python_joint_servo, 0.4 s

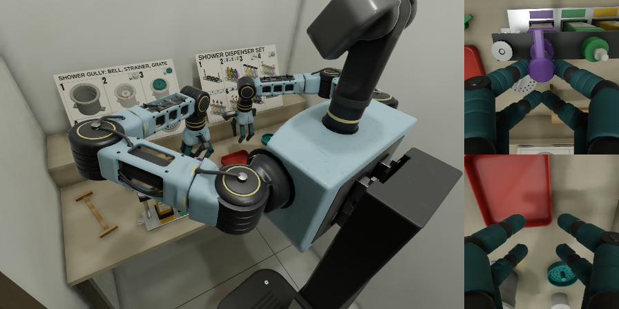R joints 78 41 -90 94 80 -83 68, 493 -170 131, 0 0 -100, 97 -24 0, 31, tips 18 -24 131, 19 24 131, -19 24 131, -19 -24 131. L joints 95 37 -99 111 92 -83 -29, 423 98 199, 0 0 -100, 21 98 0, 17, tips 19 16 131, 19 -17 131, -19 -6 129, -19 6 129. Torso joints 802. Base. Camera -116 428 778, 55 -50 -66, -63 -77 6
right.servo_j([1.361, 0.720, -1.564, 1.648, 1.402, -1.454, 1.180])
right.gripper.move(0.031)
right.move_thumb(0.018, -0.024, 0.131)
right.move_index(0.019, 0.024, 0.131)
right.move_middle(-0.019, 0.024, 0.131)
right.move_ring(-0.019, -0.024, 0.131)
left.servo_j([1.663, 0.647, -1.732, 1.934, 1.600, -1.446, -0.504])
left.gripper.move(0.017)
left.move_thumb(0.019, 0.016, 0.131)
left.move_index(0.019, -0.017, 0.131)
left.move_middle(-0.019, -0.006, 0.129)
left.move_ring(-0.019, 0.006, 0.129)
torso.move(0.802)
base.move(0.000, 0.000, 0.000)

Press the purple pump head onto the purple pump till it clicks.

right.move_middle(-0.019, 0.023, 0.131)
left.servo_j([1.649, 0.641, -1.738, 1.929, 1.585, -1.436, -0.555])
left.gripper.move(0.002)
left.move_thumb(0.019, 0.007, 0.128)
left.move_index(0.019, -0.001, 0.126)
left.move_middle(-0.019, 0.000, 0.126)
left.move_ring(-0.019, 0.001, 0.126)
